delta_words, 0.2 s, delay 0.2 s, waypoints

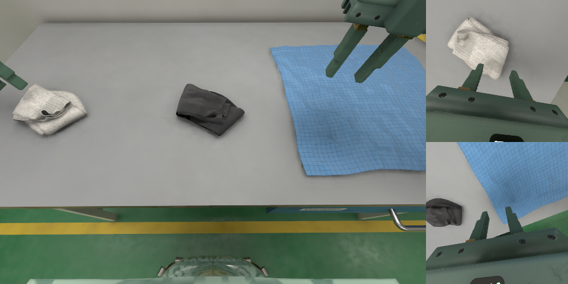R 218 186 240, -2 100 0, 97 2 -26, 36. L -443 261 296, 16 99 -1, -97 16 15, 56. Base. Head 0 60. Camera 474, 0 87 50, 100 0 0

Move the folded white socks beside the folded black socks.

R right 0 tipaway 0 L right 6 down 26 near 5 tipnear 1 cw 1 tipright 5 close 4 B500500500 E500499
